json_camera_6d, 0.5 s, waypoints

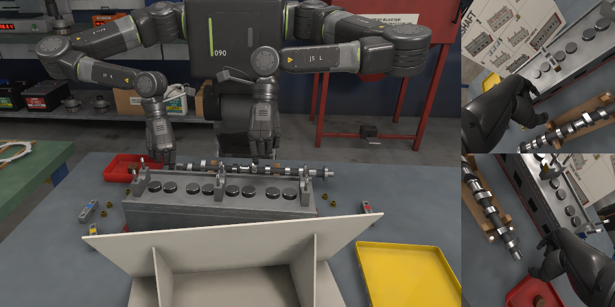R -180 19 965, -8 68 73, 31 71 -63, 27, tips 15 18 124, 15 76 125, 6 43 74, -10 40 66, -21 39 59. L 67 -3 845, 5 69 72, 10 -72 68, 27, tips 15 -18 124, 15 -76 126, 6 -43 74, -10 -40 66, -21 -39 59. Base. Camera 582, -2 -86 -50
{"right": {"position": [-0.180, 0.019, 0.965], "rotation": [0.947, -0.180, 0.267, 0.312, 0.714, -0.627], "gripper": 0.027, "thumb": [0.015, 0.018, 0.124], "index": [0.015, 0.076, 0.125], "middle": [0.006, 0.043, 0.074], "ring": [-0.010, 0.040, 0.066], "little": [-0.021, 0.039, 0.059]}, "left": {"position": [0.067, -0.003, 0.845], "rotation": [-0.993, -0.040, 0.109, 0.104, -0.723, 0.683], "gripper": 0.027, "thumb": [0.015, -0.018, 0.124], "index": [0.015, -0.076, 0.126], "middle": [0.006, -0.043, 0.074], "ring": [-0.010, -0.040, 0.066], "little": [-0.021, -0.039, 0.059]}, "base": [0.000, 0.000, 0.000]}

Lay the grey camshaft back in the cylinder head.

{"right": {"position": [-0.108, 0.022, 0.973], "rotation": [0.997, 0.022, -0.074, -0.058, 0.845, -0.532], "gripper": 0.027, "thumb": [0.014, 0.017, 0.124], "index": [0.015, 0.076, 0.125], "middle": [0.006, 0.044, 0.074], "ring": [-0.010, 0.040, 0.066], "little": [-0.022, 0.039, 0.060]}, "left": {"position": [0.169, 0.028, 0.923], "rotation": [-0.993, -0.039, 0.109, 0.092, -0.837, 0.540], "gripper": 0.027, "thumb": [0.015, -0.018, 0.124], "index": [0.015, -0.076, 0.126], "middle": [0.006, -0.043, 0.074], "ring": [-0.010, -0.039, 0.066], "little": [-0.021, -0.039, 0.059]}, "base": [0.000, 0.000, 0.000]}
